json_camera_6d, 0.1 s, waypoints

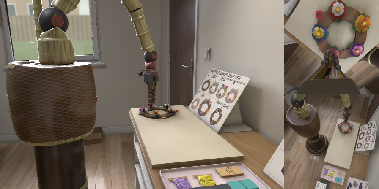R 58 39 1470, 3 97 22, -60 19 -78, 0. Base. Camera 445, -2 -97 -22
{"arm": {"position": [0.058, 0.039, 1.470], "rotation": [0.800, 0.114, -0.589, -0.599, 0.193, -0.777], "gripper": 0.000}, "base": [0.000, 0.000, 0.000]}

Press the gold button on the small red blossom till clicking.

{"arm": {"position": [0.058, 0.045, 1.471], "rotation": [0.801, 0.120, -0.587, -0.599, 0.194, -0.777], "gripper": 0.000}, "base": [0.000, 0.000, 0.000]}
